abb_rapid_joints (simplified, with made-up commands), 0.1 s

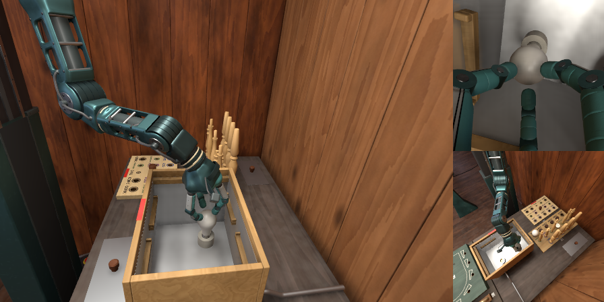R joints 32 7 84 25 -51 154, 467 -172 133, 13 10 -99, -97 22 -11, 31, tips 0 -24 152, 21 12 153, -21 12 153. Torso joints 827. Base. Camera 436 -673 557, 13 89 -44, 99 -10 8
MoveAbsJ [31.9,7.1,84.1,25.1,-50.7,154.2], v10, fine, tool0;
g_MoveTo 31.2;
Set_thumb [0.0,-23.6,152.4];
Set_index [21.0,12.1,152.7];
Set_middle [-20.6,11.9,152.6];
Set_torso [826.5];
Set_base [0.0,0.0,0.0];

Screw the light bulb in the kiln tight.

MoveAbsJ [35.4,9.8,79.9,39.6,-59.8,127.3], v600, fine, tool0;
g_MoveTo 31.1;
Set_thumb [0.0,-23.7,152.4];
Set_index [20.1,11.2,151.9];
Set_middle [-21.0,11.6,152.5];
